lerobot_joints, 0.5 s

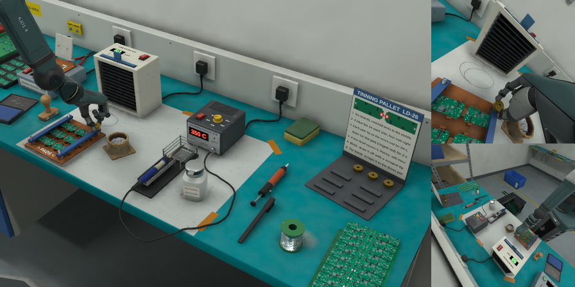R joints -21 28 136 -21 0, 468 172 49, 0 0 -100, 94 35 0, 4, tips 4 33 125, 25 60 126, 6 45 71. Torso joints 574. Base. Camera 365 -1133 917, 27 76 -60, 94 -34 0
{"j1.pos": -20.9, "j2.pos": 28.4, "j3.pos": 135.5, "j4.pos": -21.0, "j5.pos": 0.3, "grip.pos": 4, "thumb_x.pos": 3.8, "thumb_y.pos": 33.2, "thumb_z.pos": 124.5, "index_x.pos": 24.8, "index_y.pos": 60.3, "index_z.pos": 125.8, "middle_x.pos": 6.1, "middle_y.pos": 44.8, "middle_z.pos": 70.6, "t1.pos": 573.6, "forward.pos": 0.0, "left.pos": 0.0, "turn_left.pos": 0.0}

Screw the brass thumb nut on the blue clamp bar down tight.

{"j1.pos": -20.9, "j2.pos": 28.4, "j3.pos": 135.6, "j4.pos": -21.0, "j5.pos": 0.3, "grip.pos": 0, "thumb_x.pos": 18.4, "thumb_y.pos": 38.9, "thumb_z.pos": 122.7, "index_x.pos": 16.4, "index_y.pos": 53.3, "index_z.pos": 123.8, "middle_x.pos": 6.1, "middle_y.pos": 44.7, "middle_z.pos": 69.8, "t1.pos": 573.6, "forward.pos": 0.0, "left.pos": 0.0, "turn_left.pos": 0.0}
